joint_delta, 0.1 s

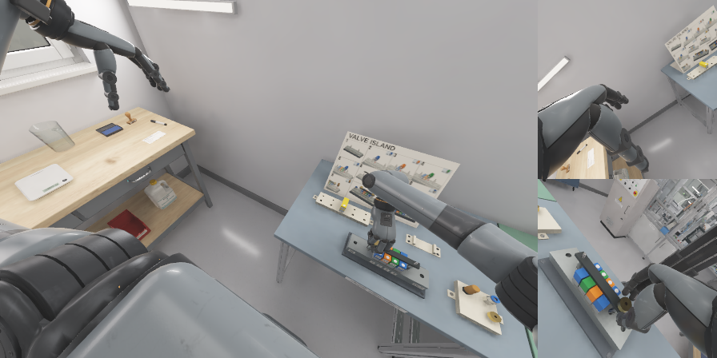R joints 67 29 -79 64 97 -105 -150, 541 -147 109, 1 0 -100, -95 -32 -1, 32, tips 16 22 123, 26 71 125, 6 71 124, -13 40 66. L joints -40 75 85 120 101 -98 11, 330 509 553, 0 0 -100, -100 0 0, 96, tips 17 13 122, 29 -106 123, 6 -107 125, -18 -107 121. Torso joints 817. Base. Camera 119 40 721, 58 35 -73, 51 -86 0

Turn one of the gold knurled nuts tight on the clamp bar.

R500505500510498503499492t500504500i500495500m500495500r500500500 L500500500500500500501500 B500500500
